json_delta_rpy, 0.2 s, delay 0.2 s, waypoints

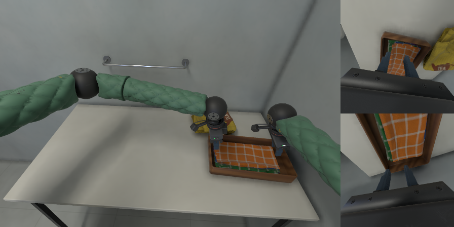R 903 -505 163, 20 -27 -94, 92 38 8, 37. L 806 -265 164, 16 -16 -97, 92 37 9, 37. Base. Camera 264 -315 745, 68 36 -64, 48 -88 2

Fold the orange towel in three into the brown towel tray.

{"right": {"position": {"x": -28.6, "y": 52.8, "z": 20.0}, "rotation": {"roll": 3.9, "pitch": 1.8, "yaw": 1.0}, "grip": 0.45}, "left": {"position": {"x": -33.3, "y": 61.6, "z": 20.0}, "rotation": {"roll": -0.1, "pitch": 0.9, "yaw": -0.3}, "grip": 0.45}, "base": {"forward": -0.4, "left": 0.0, "turn_left": 0.0}}
